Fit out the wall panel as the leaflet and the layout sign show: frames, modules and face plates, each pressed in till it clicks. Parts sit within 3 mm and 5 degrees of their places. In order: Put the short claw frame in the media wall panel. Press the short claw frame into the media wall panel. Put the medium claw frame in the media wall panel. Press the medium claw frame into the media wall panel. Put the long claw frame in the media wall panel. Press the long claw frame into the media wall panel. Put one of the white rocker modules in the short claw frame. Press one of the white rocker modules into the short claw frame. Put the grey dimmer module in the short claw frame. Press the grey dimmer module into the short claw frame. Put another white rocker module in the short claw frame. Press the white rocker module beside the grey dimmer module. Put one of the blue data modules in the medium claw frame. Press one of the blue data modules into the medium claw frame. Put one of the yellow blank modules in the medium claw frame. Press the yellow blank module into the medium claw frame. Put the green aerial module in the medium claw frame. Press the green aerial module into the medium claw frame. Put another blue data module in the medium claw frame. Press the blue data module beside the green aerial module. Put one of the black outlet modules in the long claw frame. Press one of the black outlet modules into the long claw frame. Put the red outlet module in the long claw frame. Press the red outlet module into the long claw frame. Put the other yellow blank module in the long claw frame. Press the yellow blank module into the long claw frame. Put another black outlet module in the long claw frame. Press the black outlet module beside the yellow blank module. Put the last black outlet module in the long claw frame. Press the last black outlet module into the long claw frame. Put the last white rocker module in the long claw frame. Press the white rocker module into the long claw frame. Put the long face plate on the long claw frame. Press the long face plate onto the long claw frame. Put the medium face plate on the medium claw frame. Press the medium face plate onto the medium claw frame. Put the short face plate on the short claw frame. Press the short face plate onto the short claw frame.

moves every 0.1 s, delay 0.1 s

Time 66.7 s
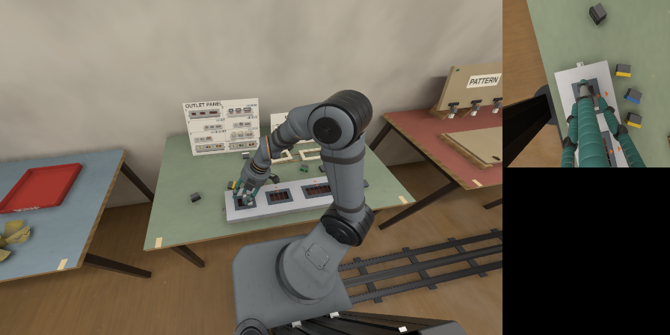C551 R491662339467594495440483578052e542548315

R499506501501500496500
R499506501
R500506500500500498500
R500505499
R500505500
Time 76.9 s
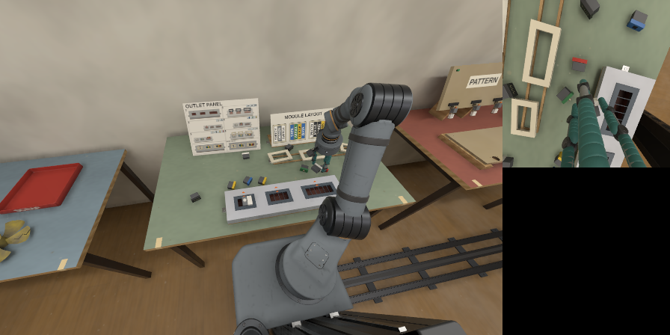C551 R587661382516598513593489466053e570550330

R452501485498469502500
R453501485498469502500
R454500484498469502500
R453500484498469501500
R452501484499468501500
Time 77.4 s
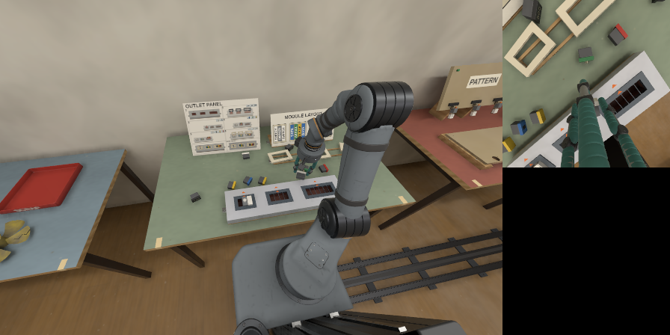C551 R562661374505598517597490524053e562546322

R453501483499468501500
R453501483499468501500
R453500482500469501500
R453500482501469501500
R452500481501468502500
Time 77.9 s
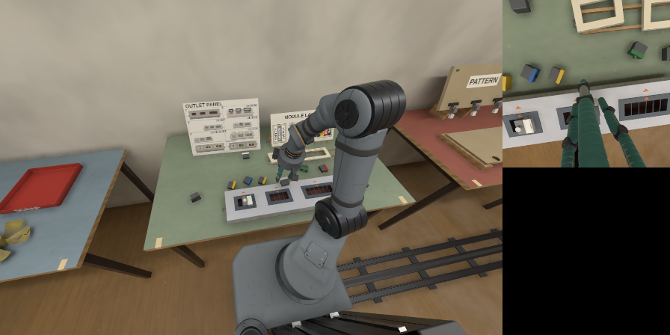C551 R536661365495598518567490574053e554544317

R452500480500469502500
R453500480501470502500
R453500479501469503500
R452500478501470503500
R452499479501471504500
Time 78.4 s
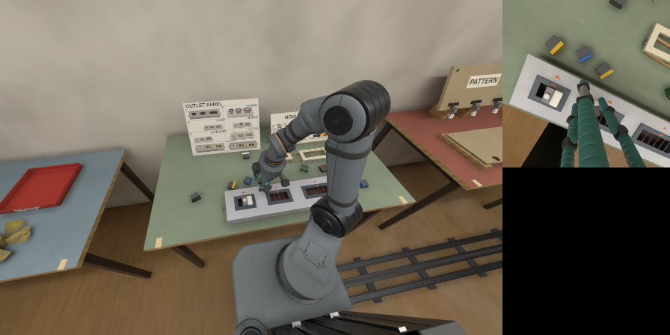C551 R511661354483598514515488598053e546543314

R451499479501471504500
R451499478501472505500
R451499477500473505500
R451499477500474505500
R452501479500477505500
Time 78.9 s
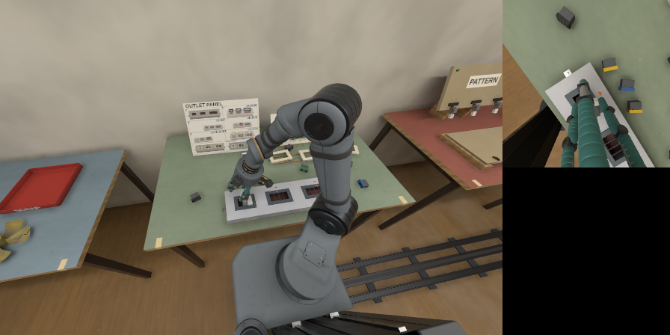C551 R484661342471596504464485592053e536545315

R456504481499480504500
R471510487499486503500
R484515493499491503500
R495511498500496502500
R499504500500499501500
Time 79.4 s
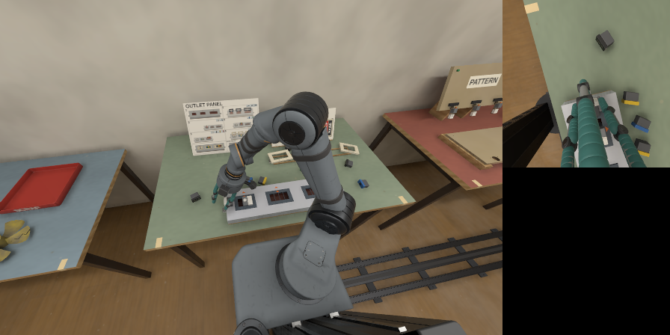C551 R468666335467594495440483579053e525551318

hold
hold
R502506501
R506511502
R508509502
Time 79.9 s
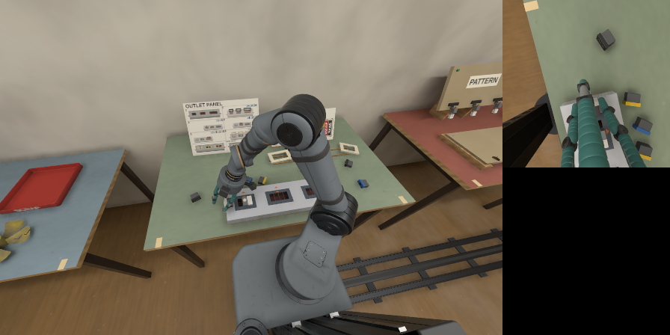C551 R469668335466594495440483578053e524552319

R508502502
R510496502
R514492502
R518492503
R520496503
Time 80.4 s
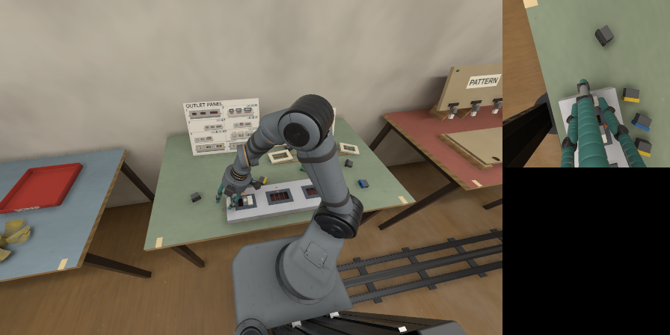C551 R473667336465594495441482578053e528552318

R520502503
R519506503
R512507502
hold
R502505500
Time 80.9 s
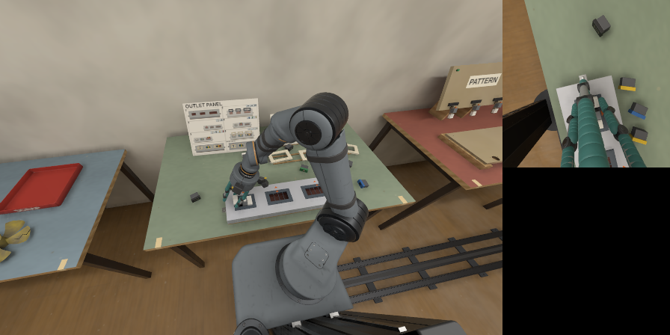C551 R480666337465594495441482578053e534551318

hold
R502503500500500499493
R503497500
R505490501500500499500
R508489502500500499500
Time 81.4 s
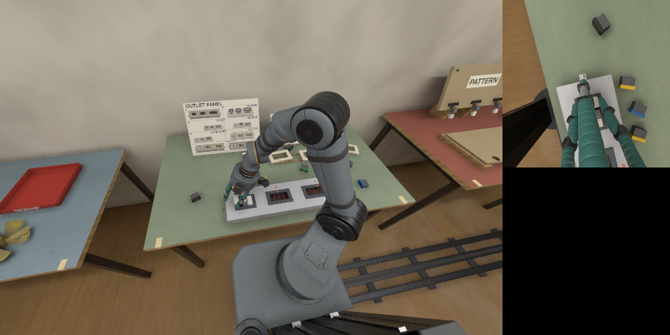C551 R481665337466594495440483578052e534550317

R512494502500500498500
R508498501
R503500501
hold
hold
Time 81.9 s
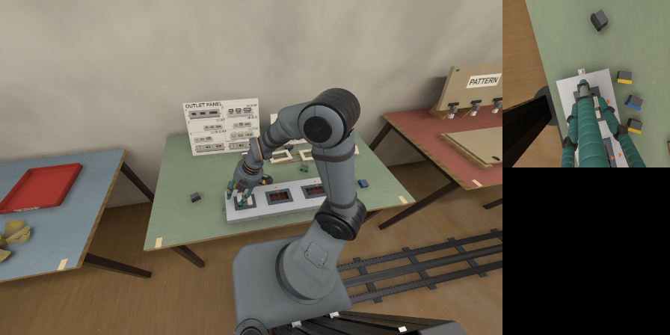C551 R485662338468595495440484578052e537548316

hold
R500502500
R500505500
R500506500
R500505500501500500500
R500505500
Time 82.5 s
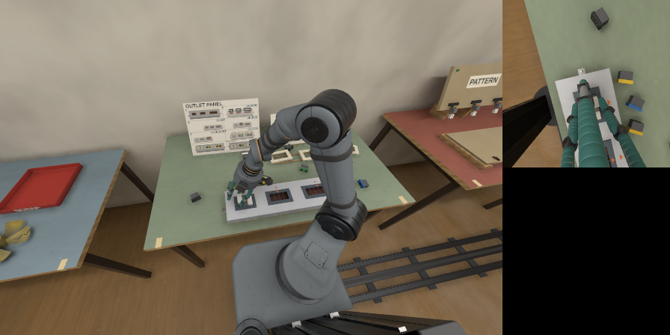C551 R485664338468595495440484578052e536549317

R500506500
R500506500
R499505500
R499505500
R499506500
